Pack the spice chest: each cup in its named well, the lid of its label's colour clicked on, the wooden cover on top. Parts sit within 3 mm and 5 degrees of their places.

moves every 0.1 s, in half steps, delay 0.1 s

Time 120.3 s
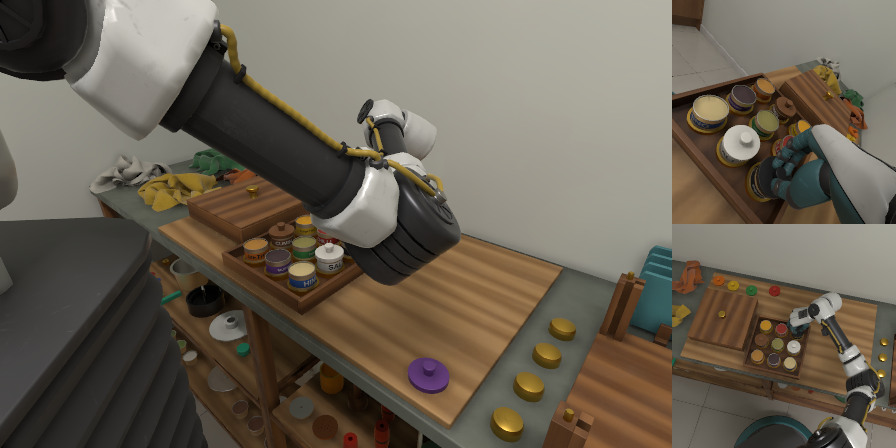C527 R506590424500600500412500547010t516534625i525559626m506559625r490543556l478542551e513543338

R499516498
R498520497t502513496
R498526497t502515495i497492497
R499530498t501516495m500494498
R499532498t501517494i498491497
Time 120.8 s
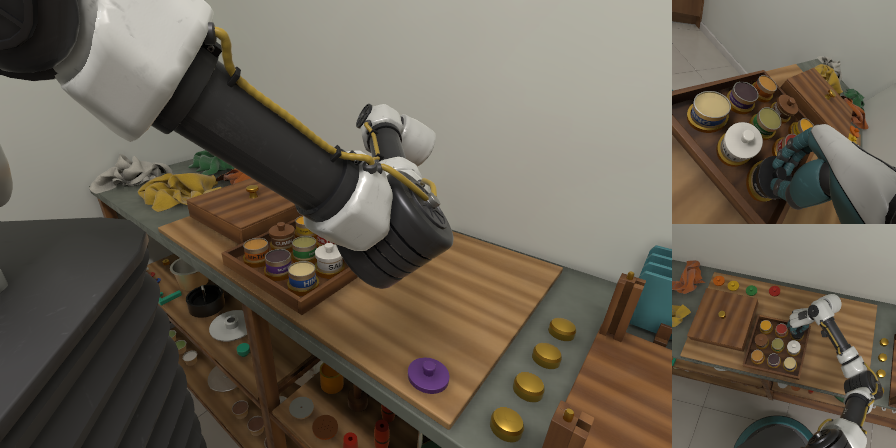C527 R506591424500600501412500547010t515534625i524559625m506559625r490543556l478542551e512544339

R499528498498502501500
R499518498
R499504498
R499494498
R496486498
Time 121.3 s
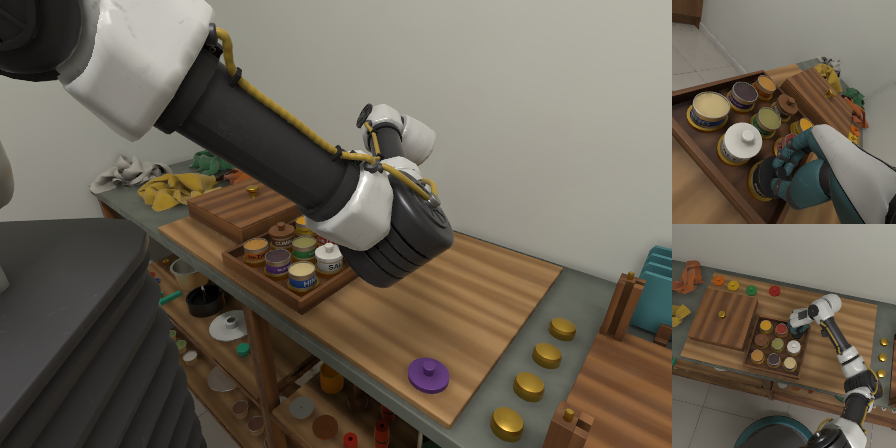C527 R506591424500600500412500548009t515535624i525559626m506559625r490543556l478542551e513544338

R496484498t501516495
Rt501511497i498493498m500496498
hold
hold
hold
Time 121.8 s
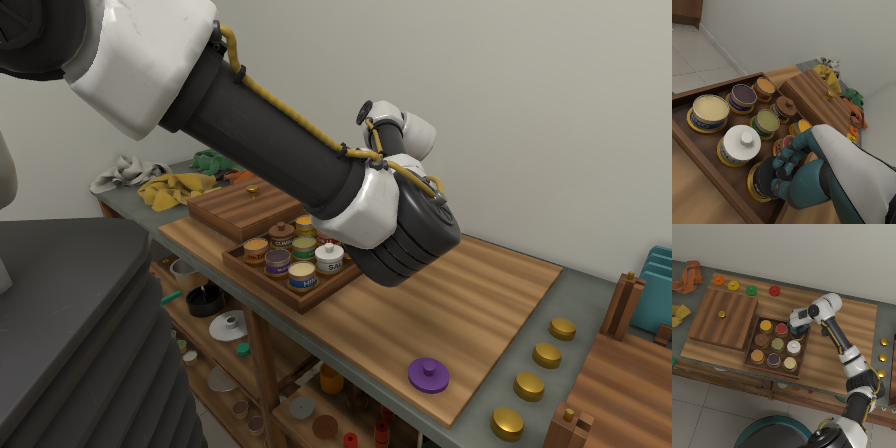C527 R506590424500600500412500548010t515534625i524559626m506559625r490543556l478542551e514543338

R500502500t501508498i499495499m500497499
R499506498t500502500i500499500m500499500
R497504499t500499500i500502500m500502500
Rt500497500i500504500m500504500
Rt500494499i500507499m500507499r500499501l500500501
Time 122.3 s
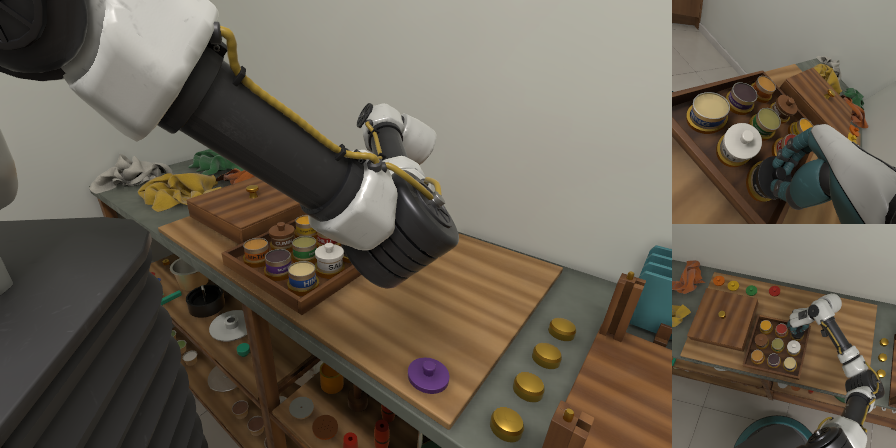C527 R506591424500600500412500548016t515532625i525562626m506562625r490543556l478542551e513544338

R499492498t500489499i500512499m500513500r500498504l500499504
R500480500500502500500t500491499i499509499m500509500r500499503l501497504
R505470501500506500500t500495500i499504500m500504500r500499506l501499504
R517474506500514500500
R529484511500524500500m500499500r500500502l500500502
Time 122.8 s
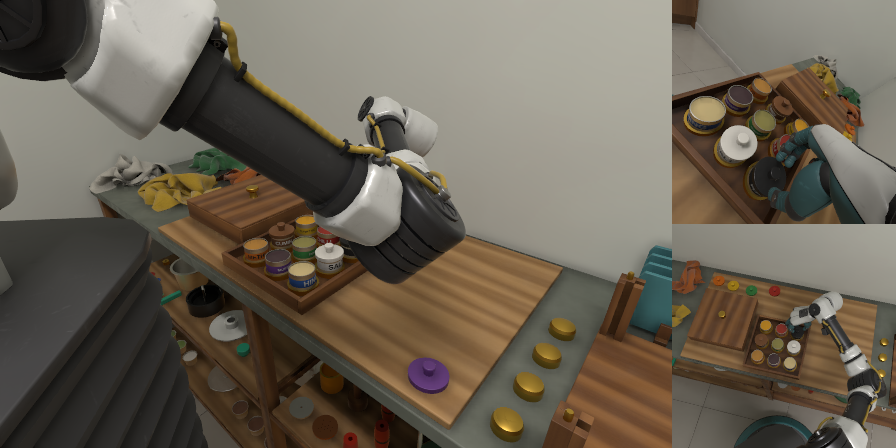C527 R508587425500600500415500552034t514522624i524571625m507571625r490541562l478540556e516541337

R540490516500532500500r500500502l500500502
R545492518502534499500r500500502
R543494519502536499500l501500502
R545496518500536500500r500500502
R544494521500536500500
